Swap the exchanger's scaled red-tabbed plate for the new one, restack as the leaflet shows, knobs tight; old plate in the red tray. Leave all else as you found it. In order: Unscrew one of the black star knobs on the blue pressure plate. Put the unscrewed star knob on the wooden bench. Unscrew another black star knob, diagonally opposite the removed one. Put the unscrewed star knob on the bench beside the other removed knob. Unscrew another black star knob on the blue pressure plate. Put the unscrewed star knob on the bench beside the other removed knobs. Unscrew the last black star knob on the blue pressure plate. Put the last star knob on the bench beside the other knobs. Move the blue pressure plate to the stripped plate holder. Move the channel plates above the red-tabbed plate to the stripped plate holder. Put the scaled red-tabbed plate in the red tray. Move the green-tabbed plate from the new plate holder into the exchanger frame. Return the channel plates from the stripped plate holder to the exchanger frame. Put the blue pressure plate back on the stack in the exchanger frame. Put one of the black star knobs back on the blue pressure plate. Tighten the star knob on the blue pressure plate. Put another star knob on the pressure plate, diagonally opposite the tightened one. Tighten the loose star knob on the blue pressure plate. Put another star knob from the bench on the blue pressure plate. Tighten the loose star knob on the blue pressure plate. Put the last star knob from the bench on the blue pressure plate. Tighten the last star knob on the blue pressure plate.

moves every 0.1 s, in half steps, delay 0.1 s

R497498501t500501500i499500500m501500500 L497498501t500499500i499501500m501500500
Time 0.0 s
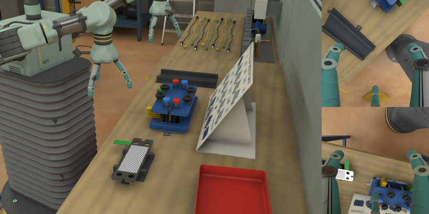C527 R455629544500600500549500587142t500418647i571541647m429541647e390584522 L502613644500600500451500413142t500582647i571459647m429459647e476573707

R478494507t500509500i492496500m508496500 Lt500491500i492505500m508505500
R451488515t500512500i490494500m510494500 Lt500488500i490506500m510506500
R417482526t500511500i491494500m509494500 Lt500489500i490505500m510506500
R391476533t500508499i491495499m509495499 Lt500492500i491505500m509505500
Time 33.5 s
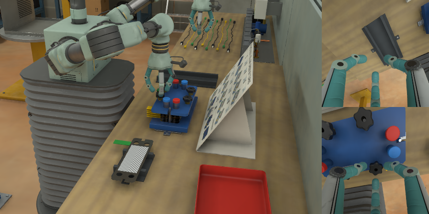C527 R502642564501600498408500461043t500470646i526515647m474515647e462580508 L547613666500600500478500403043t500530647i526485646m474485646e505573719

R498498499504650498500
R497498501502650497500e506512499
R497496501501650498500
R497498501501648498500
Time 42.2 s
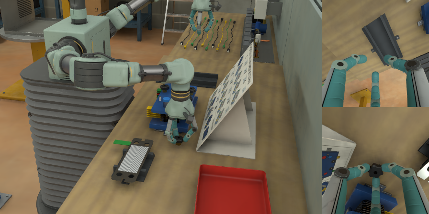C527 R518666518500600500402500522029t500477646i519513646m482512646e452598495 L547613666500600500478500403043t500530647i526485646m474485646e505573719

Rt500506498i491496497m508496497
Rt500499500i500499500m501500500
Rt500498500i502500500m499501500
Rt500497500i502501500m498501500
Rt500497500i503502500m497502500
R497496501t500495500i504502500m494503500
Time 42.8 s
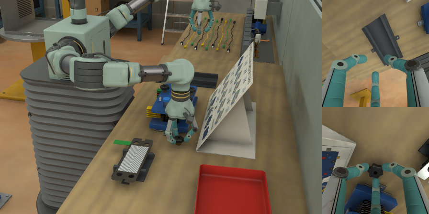C527 R518666518500600500402500522035t500474646i522514647m479514647e452598495 L547613666500600500478500403043t500530647i526485646m474485646e505573719

R497482501m495502500
R496462502500502500500
R500430507502506501500e506462513
R502402516502516501500i501500500e507446519
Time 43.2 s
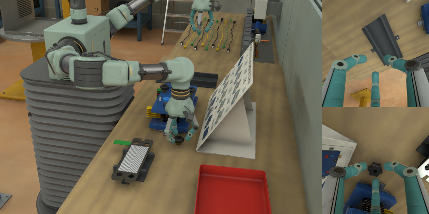C527 R518661518500600500403500523043t500470646i525515647m475516647e451596495 L547613666500600500478500403043t500530647i526485646m474485646e505573719

R507382533502536501500
R511376555502560501500
R516390583502592501500
R520412603502614504500
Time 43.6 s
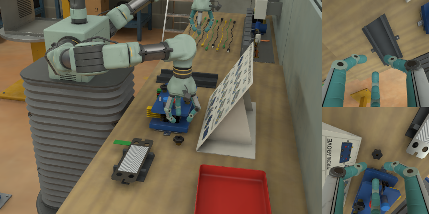C527 R520643525500600501413499549044t500470646i526515647m474516647e454585500 L547613666500600500478500403043t500530647i526485646m474485646e505573719

R523440617502630504500
R527462622501638506500
R526482623501642506500
R526490623501642506500
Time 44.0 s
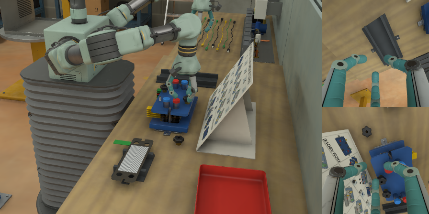C527 R524635545499600502470497595044t500470646i526515647m474516647e464582508 L547613666500600500478500403043t500530647i526485646m474485646e505573719

R526496623501642506500
R526498623501642506500
R526506623501642506500
R525516618501638506500
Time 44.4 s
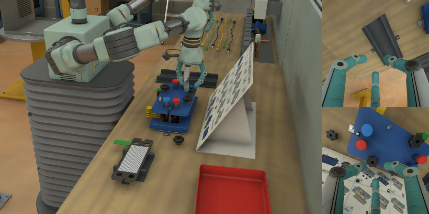C527 R529635565498600504547498588044t500470646i526515647m474516647e475584519 L547613666500600500478500403043t500530647i526485646m474485646e505573719

R520536593499608504500e556532557
R511554563501574503500e542540535
R503558531502538501500
R499548512
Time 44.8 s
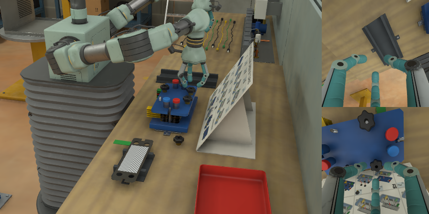C527 R532642578498600504584500554044t500470646i526515647m474516647e483589526 L547613667500600500478500403043t500530647i526485646m474485646e505573719

R497528501
R497512498500502500500
hold
R497498501
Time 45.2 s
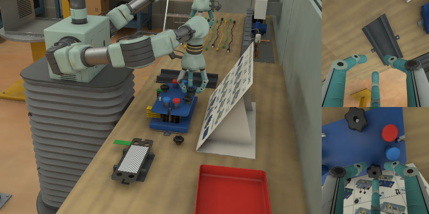C527 R532646578498600505585499552044t500470646i526515647m474516647e484592525 L547613666500600500478500403043t500530647i526485646m474485646e505573719

hold
hold
R497498498t500504500i496497500m505496500
R498498496
Rt500504500i496497500
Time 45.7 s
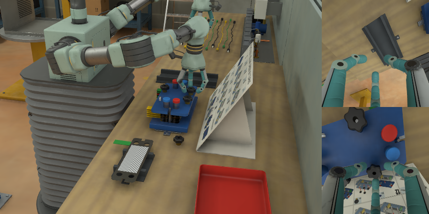C527 R532646578498600505585499552040t500472646i524514647m476514647e484592525 L547613667500600500478500403043t500530647i526485646m474485646e505573720

Rt500504500i495497500m505497500
Rt500504500m505497499
Rt500499500i495498500m501499499
Rt500506498i493496497m509495496
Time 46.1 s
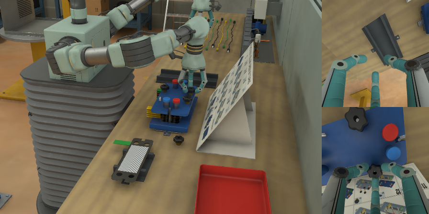C527 R532646578498600505585499552032t500475647i520511647m479512647e483592525 L547613667500600500478500403043t500530647i526485646m474485646e505573720

R497498501501494498500t500519492i478487487m524486486
R497498501501476498500t500525488i471483480m531482480
R497498501501450496500
R497498501501412496500
R498496499502382494500
